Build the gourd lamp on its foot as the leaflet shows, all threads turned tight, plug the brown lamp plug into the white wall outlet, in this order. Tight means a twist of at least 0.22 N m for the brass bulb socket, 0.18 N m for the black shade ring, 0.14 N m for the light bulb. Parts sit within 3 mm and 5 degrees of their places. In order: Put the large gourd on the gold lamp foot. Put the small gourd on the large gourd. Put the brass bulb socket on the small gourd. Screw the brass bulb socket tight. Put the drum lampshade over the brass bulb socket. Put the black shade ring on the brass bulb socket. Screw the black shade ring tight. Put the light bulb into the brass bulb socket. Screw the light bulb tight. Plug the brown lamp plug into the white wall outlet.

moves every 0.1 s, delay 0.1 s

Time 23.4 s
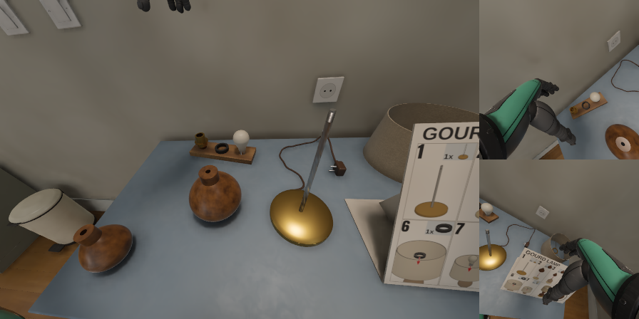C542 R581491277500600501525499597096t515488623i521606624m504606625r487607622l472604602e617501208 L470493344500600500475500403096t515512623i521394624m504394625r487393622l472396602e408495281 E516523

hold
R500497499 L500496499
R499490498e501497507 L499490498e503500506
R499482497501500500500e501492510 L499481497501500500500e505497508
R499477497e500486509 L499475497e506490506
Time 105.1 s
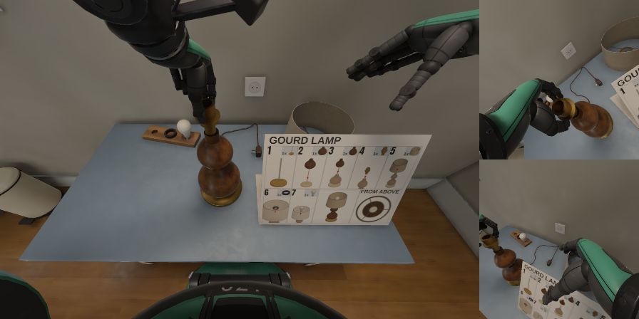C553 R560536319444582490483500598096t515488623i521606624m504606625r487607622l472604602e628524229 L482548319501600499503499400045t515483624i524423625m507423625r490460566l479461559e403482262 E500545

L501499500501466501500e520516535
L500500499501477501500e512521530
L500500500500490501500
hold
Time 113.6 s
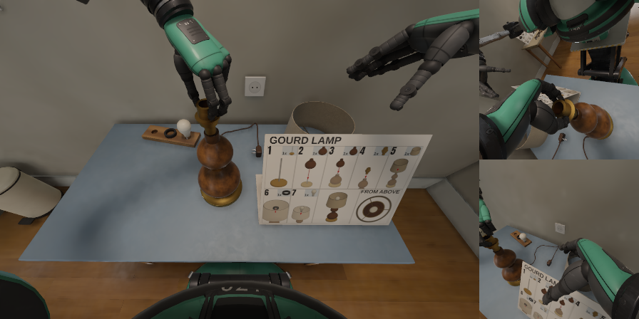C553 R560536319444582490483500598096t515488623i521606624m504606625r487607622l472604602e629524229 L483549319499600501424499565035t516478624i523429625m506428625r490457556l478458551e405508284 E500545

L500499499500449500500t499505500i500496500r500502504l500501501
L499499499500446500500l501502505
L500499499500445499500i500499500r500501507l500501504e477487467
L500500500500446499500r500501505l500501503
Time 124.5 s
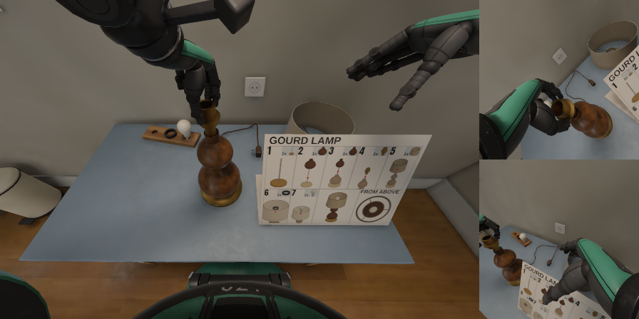C553 R560536319444582490483500598096t515488623i521606624m504606625r487607622l472604602e628525229 L483549319501600499487499401046t515484625i524423625m506423625r490460565l478461559e400484260 E500545

L501500501501471501500r500500501
hold
hold
hold
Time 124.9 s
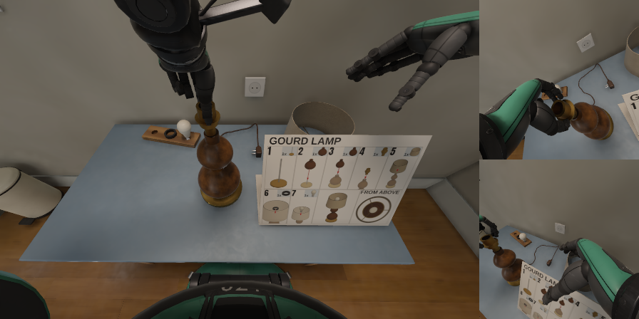C553 R560536319444582490483500598096t515488623i521606624m504606625r487607622l472604602e628524228 L483549319500600500523500403046t515484625i524423625m506423625r490460566l479461559e408483268 E500545

hold
Lt500498500i500501500m500501500e497506504
L500500500t500493500i500507500m500507500
Lt500487500i500512500m500512500e496508505
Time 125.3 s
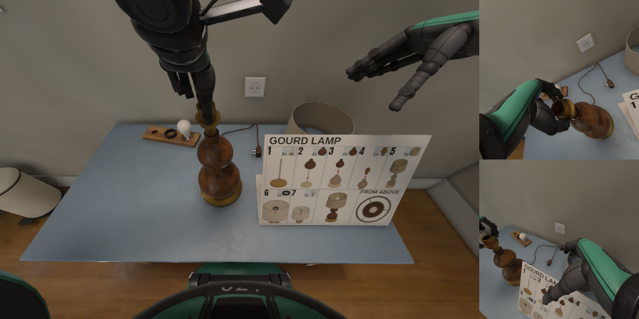C553 R560536319444582490483500599096t515488623i521606624m504606625r487607622l472604602e628524229 L483549319500600500522500403044t515483625i524424625m506424625r490460566l479461559e408484269 E500545

L499499500500501500500t500491500i500509500m501508500
L500500500500502500500t501492498i499502499m500503498r500500499l500499499e495507503
L500500499500506500500t502480494i498507498m500508496r500500497l500499498
L500500499499523500500t503469488i498513496m499513494l501500497
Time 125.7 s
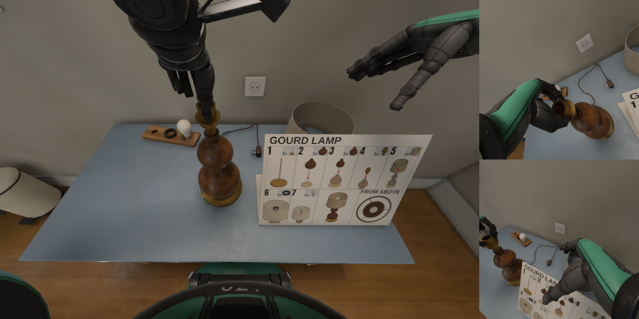C553 R560536319444582490483500599096t515488623i521606624m504606625r487607622l472604602e629524229 L483549319500600500520500402031t515476625i524430625m506430625r490460565l479461559e407486270 E500545

L500500500499542500500t502469488i498515495m500515494r500500497l501500497
L499500500500552499500t502468488i498518495m500517494r500500497
L499499500500550499500r500500497l500500498
L500499500500532499500r500500497l500500498
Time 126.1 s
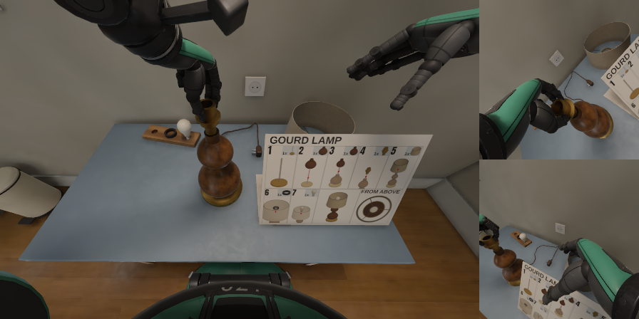C553 R560535319444582490483500599096t515488623i521606624m504606625r487607622l472604602e629524229 L483549318500600499463499407029t517474624i524430625m506430625r490460561l479461556e396494266 E500545

Lt501469488r500500497l500500498
L501499500500502500500
Lt500468488r500499498l500499498
L500499500500501500500
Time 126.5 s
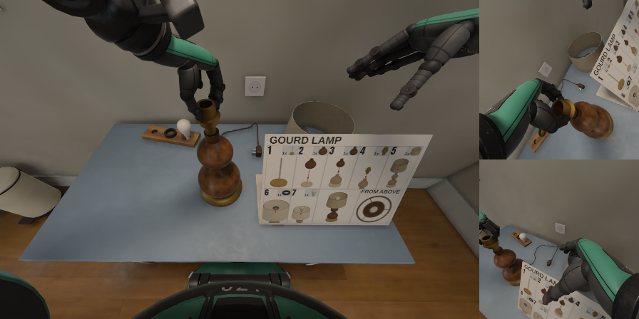C553 R560536319444582490483500599096t515488623i521606624m504606625r487607622l472604602e629524229 L483549319500600500446499416029t517475624i524431625m506431625r490460558l479461553e391499265 E500545

L500499500500502500500
L500499500500506500500r499499499l500499499
L500499500500520500500
L500499500500532500500
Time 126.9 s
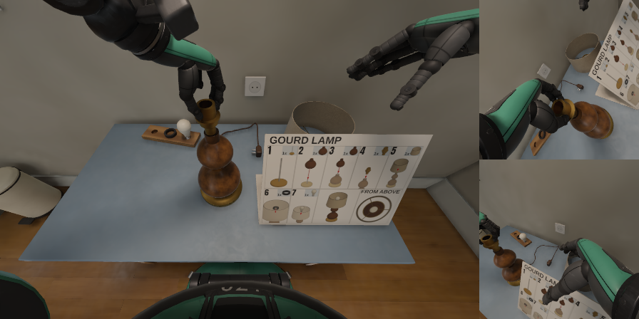C553 R560536319444582490483500599096t515488623i521606624m504606625r487607622l472604602e629524229 L483549319499600500440499420029t517475624i524431625m506431625r490458557l478459552e390500264 E500545

L500499500500525499500t499468488r500499499l500499499
hold
L501499499500502500500
hold
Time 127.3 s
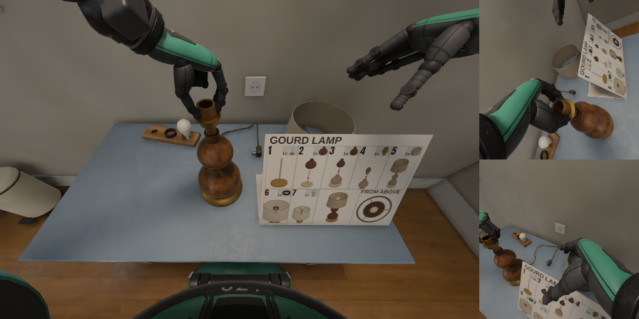C553 R560536319444582490483500599096t515488623i521606624m504606625r487607622l472604602e629524228 L483549319500600500421500439028t518475624i523431625m505431625r490458556l478458551e389504265 E500545

hold
L501499500500502500500
L501499499500506500500t497468487m500515494r500499500
L501499499500518500500
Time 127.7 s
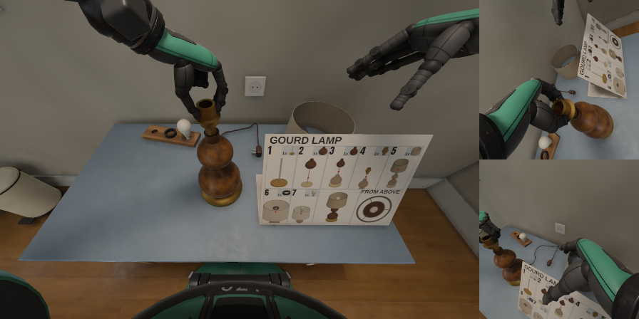C553 R560536319444582490483500599096t515488623i521606624m504606625r487607622l472604602e629524229 L483549319500600500420500440028t518475624i523431625m505432625r490457556l478458551e389504265 E500545

L501499499500527500500
L501499500500521500500
Lt496468487
L501499499
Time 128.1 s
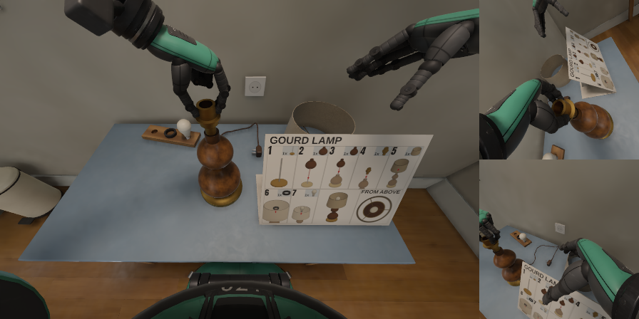C553 R560536319444582490483500599096t515488623i521606624m504606625r487607622l472604602e629524228 L483549319500600500407500463028t519475624i523431625m505432625r490457556l478458550e389506267 E500545

hold
Lt493468488i499517495m501514495
L501499499500503500500
L501499499500507500500e503495501
L501499499499516500500
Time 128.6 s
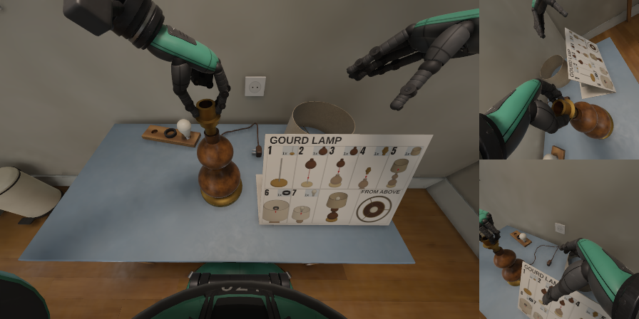C553 R560536319444582490483500599096t515488623i521606624m504606625r487607622l472604602e629524228 L483549319500600500407500464028t518475624i524431625m505432625r490457556l478458550e389507267 E500545

L501499499500524500500t492468487i498516495e508498509
L501499499500519500500
L501499499500509500500
hold
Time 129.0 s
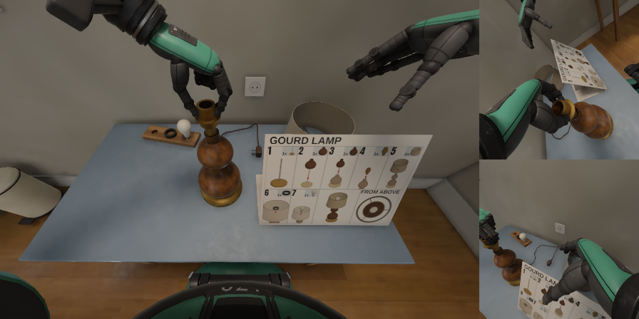C553 R560536319444582490483500599096t515488623i521606624m504606625r487607622l472604602e629524228 L483549319500600500401500487028t518475624i524432625m505432625r490457556l478458550e391506269 E500545

Lt490467487
hold
L500499500500503500500
L500499501500506500500
L500499501500514501500
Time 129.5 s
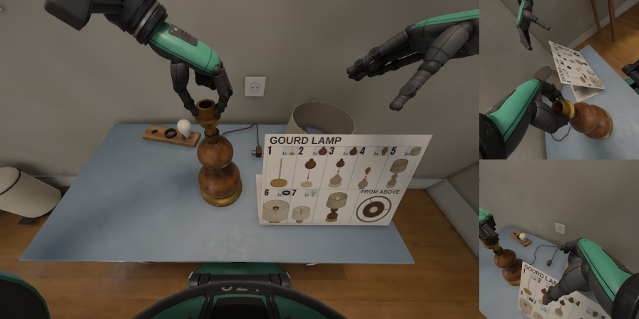C553 R560536319444582490483500599096t515488623i521606624m504606625r487607622l472604602e629524229 L483549319500600500401500489028t518475624i524431625m505432625r490457556l478458550e391506270 E500545

L500499500500520501500t489467487
L500499502500515500500
L500499502500507500500t488468487i498513497m502516494
hold
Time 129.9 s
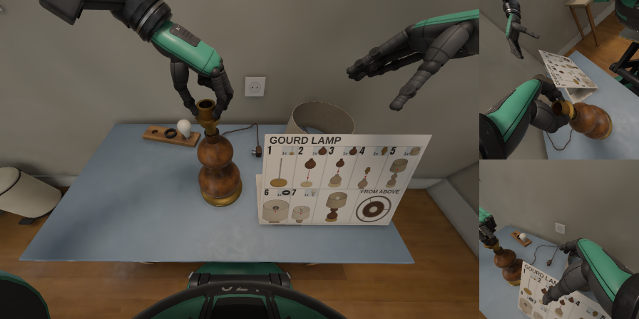C553 R560536319444582490483500599096t515488623i521606624m504606625r487607622l472604602e629524229 L483549319499600500400500508027t519474624i524433624m504431625r490457556l478458550e394507273 E500545

hold
hold
L501499502500502500500t495476492i499509497m500513495
Lt496491498i500503499m500504499
Lt499500500i500499500m500499500
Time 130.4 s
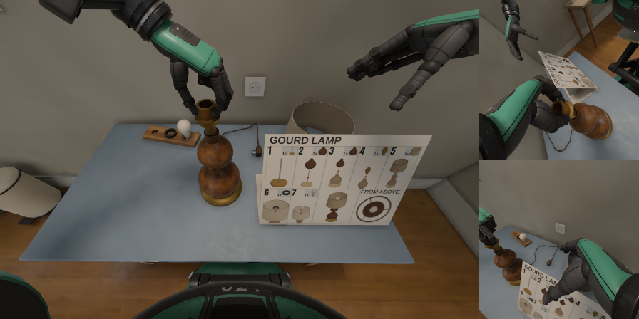C553 R560536319444582490483500599096t515488623i521606624m504606625r487607622l472604602e629524229 L483549319500600500400500509027t519475624i524434625m506431626r490457556l478458550e394507273 E500545

L500499502500502501500t498501500i500499500m500498500
L500499501t498501500i499498500m500498500
L500498501500500500500t498501500i499498500m500498500
L500491501t497505499i499495500m500495500r500501501l500501501
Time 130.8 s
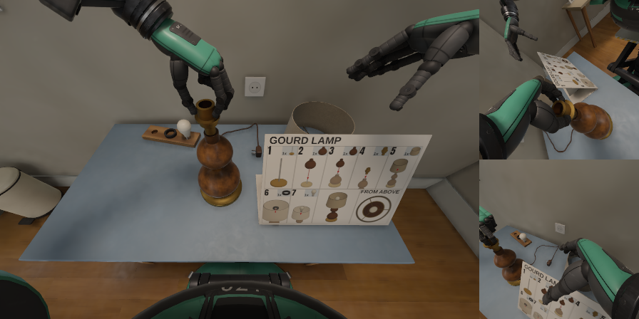C553 R560536319444582490483500599096t515488623i521606624m504606625r487607622l472604602e629524229 L482549319499600500401499511032t520478625i525431625m506429626r490457556l478458550e394507274 E500545

L500483500t496510499i500488500m500490500r500500503l501503503
L500474499t496515499i500483500m501486499r500502506l500501504
L500468499t498516500i500483500m501484499r500501503l501502504
L500466500r500503504l501501505
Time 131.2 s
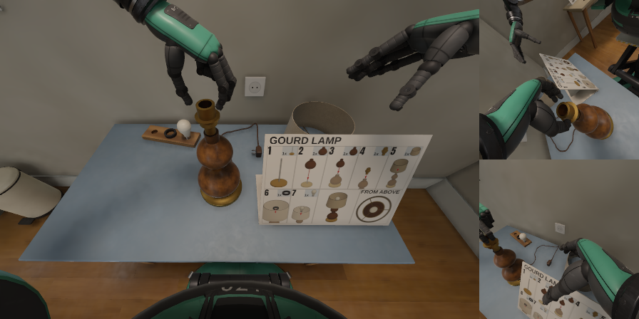C553 R560536319444582490483500599096t515488623i521606624m504606625r487607622l472604602e629524228 L483543319500600500401500511053t516488624i524419625m506419626r490458559l478460553e395505273 E500545

L500468500r500502504
L500475500
L500484500t499500500l500500502
L500492500r500499501
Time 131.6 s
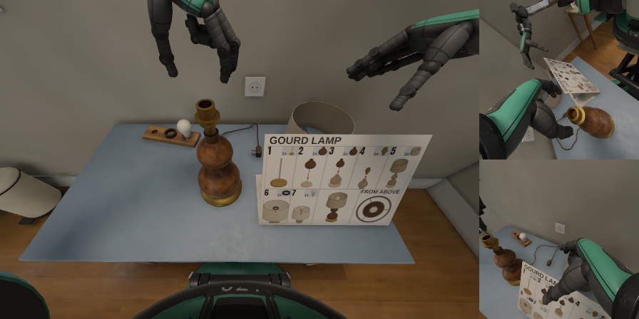C553 R560536319444582490483500599096t515488623i521606624m504606625r487607622l472604602e629524229 L483530319500600500401500511075t516499624i524409625m506408625r490461564l479461558e397500273 E500545

Lr500499501
hold
Lr500500501
hold
L499500500500499500500
L496499501500498501500
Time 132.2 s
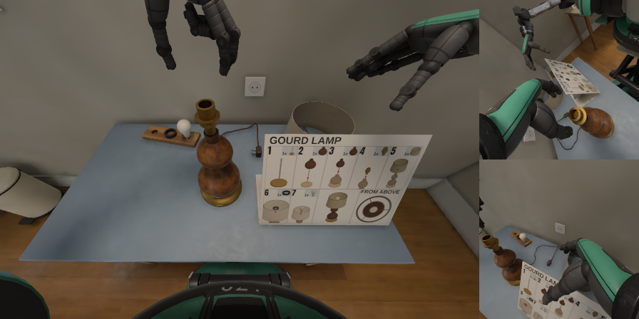C553 R560536319444582490483500599096t515488623i521606624m504606625r487607622l472604602e629524229 L483528319500600500401500511075t515498624i524409625m506408625r490460566l479461560e398500273 E500545

L492498503500497501500
L488497505500495502500
L484496506500493502500e494495490
L480494507501491502500e493491486
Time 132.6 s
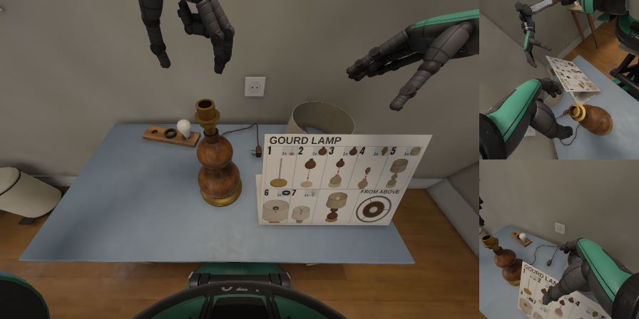C553 R560536319444582490483500599096t515488623i521606624m504606625r487607622l472604602e629524229 L480527320498600500400498506075t515498624i524409625m506408625r490460566l479461560e397499272 E500545

L475492508501489502500e492490483
L471491508500487502500e492491482
L466490508500486502500e491492480
L462488508500485502500e490492477
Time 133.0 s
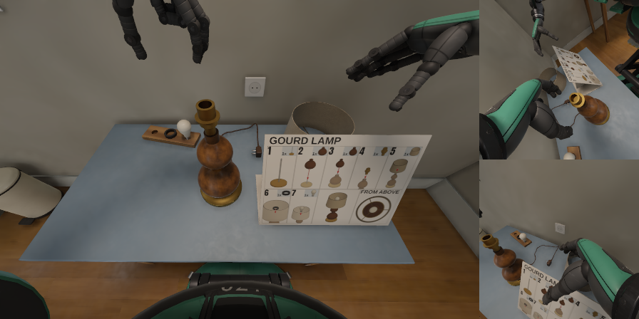C553 R560536319444582490483500598096t515488623i521606624m504606625r487607622l472604602e629524229 L469525323495600499401495491075t515498624i524409625m506408625r490460566l479461560e393496265 E500545

L458486507500483501500e489493475
L455486505500481500500e488495473
L452486503499480498500e487497471
L450486501499480497500e487500470
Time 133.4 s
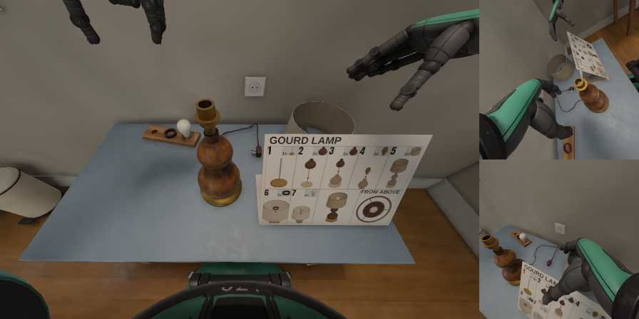C553 R560536319443582490483500599096t515488623i521606624m504606625r487607622l472604602e629524228 L452520326495600498406494467075t515498624i524409625m506408625r490460566l479461560e389493255 E500545

L448487498499480495500e487503470
L447489496498480493500e487507470
L448490493498480492500e487510471
L450493491497480490500e487514472
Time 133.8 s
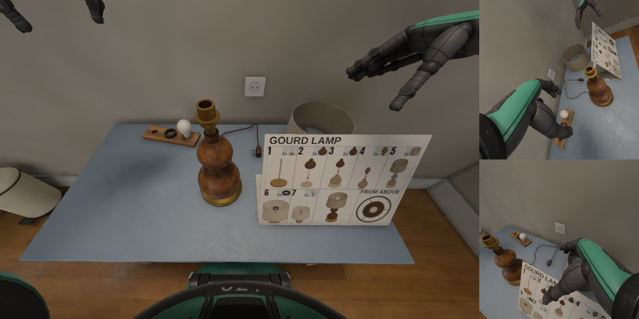C553 R560536319443582490483500598096t515488623i521606624m504606625r487607622l472604602e629524229 L431515326504600495419501441075t515498624i524409625m506408625r490460566l479461560e383495242 E500545

L452496490497481489500e488517474
L456501490496483487500e489519478
L461504491496485486500e489522481
L466507492495487485500e490524485
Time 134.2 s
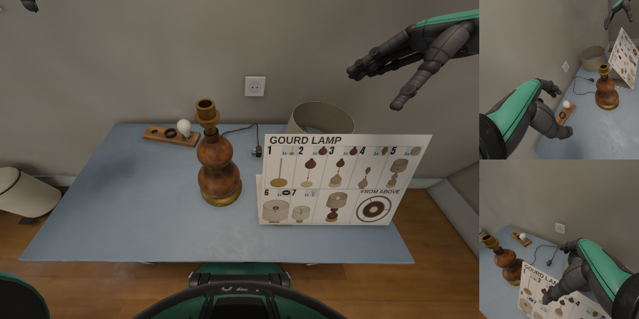C553 R560536319443582490483500599096t515488623i521606624m504606625r487607622l472604602e629524229 L412513322522597495439510422075t515498624i524409625m506408625r490460566l479461560e378502231 E500545

L471510494495489485500e492525489
L478513496494490485500e493525493
L484514499494492485500
L491514501494495485500e495524502
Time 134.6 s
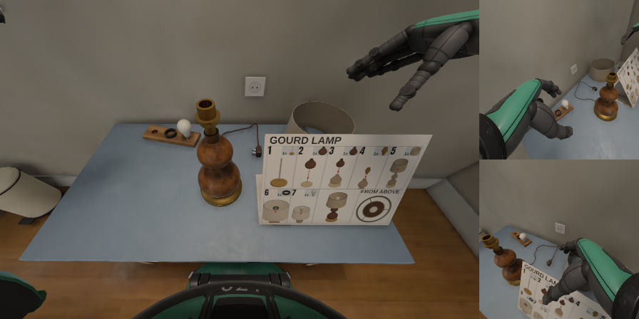C553 R560536319444582490483500599096t515488623i521606624m504606625r487607622l472604602e629524229 L401517319545589494456516411075t515498624i524409625m506408625r490460566l479461560e374513226 E500545

L497515503493497486500e496525507
L502513506493498487500e497522510
L506511508493499488500e498518513
L510510509493501489500
